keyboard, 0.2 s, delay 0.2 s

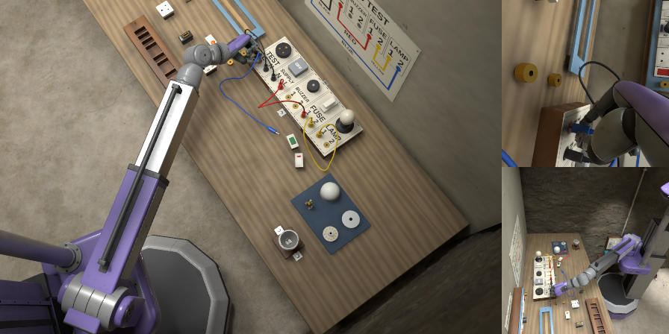R -55 1332 770, 74 65 -19, 26 -1 97, 0, tips 13 41 120, 16 62 122, 7 34 78, -8 28 68, -17 30 59. Base. Camera 1391, -5 96 29, 100 6 0

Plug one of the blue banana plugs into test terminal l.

> middle 0 0 -1
